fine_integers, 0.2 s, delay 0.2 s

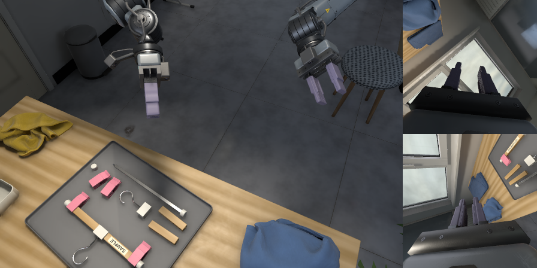R 531 -445 1139, 87 -11 -48, -49 -10 -87, 17. L 585 -37 1146, 98 -11 -17, 20 59 78, 40. Camera 985 -420 1630, -59 11 -80, 23 97 -3
53066,-44504,113932,-16313,15808,-10808,1700,58477,-3739,114558,8740,15526,5863,3965

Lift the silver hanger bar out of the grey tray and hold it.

52831,-46889,115566,-22368,8483,-11428,1700,60918,-9490,117831,11023,13025,6922,3965
